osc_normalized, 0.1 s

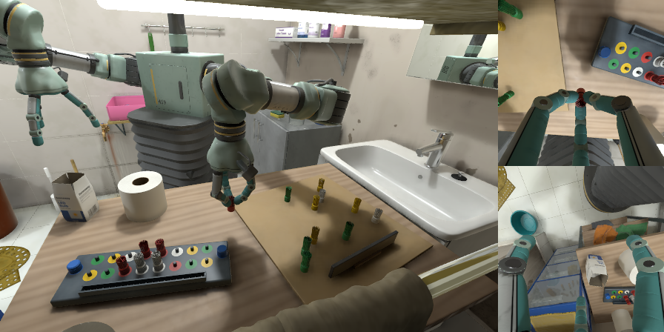R 449 -81 202, 0 0 -100, 0 100 0, 142, tips 0 -82 147, 71 41 147, -71 41 147. L 417 403 103, -1 0 -100, 98 -20 -1, 9, tips 0 12 145, 11 -6 145, -11 -7 145. Base. Camera 784 590 413, -81 -32 -48, -38 92 3

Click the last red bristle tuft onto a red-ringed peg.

[0.000, 0.000, 0.000, 0.000, 0.000, 0.000, -1.00, 0.000, 0.000, 0.000, 0.000, 0.000, 0.000, 0.000, 0.000, 0.000, 0.137, -0.052, -0.001, 0.000, 0.000, 0.000, 0.79, 0.000, 0.000, 0.000, 0.000, 0.000, 0.000, 0.000, 0.000, 0.000, 0.000, 0.000, 0.000]
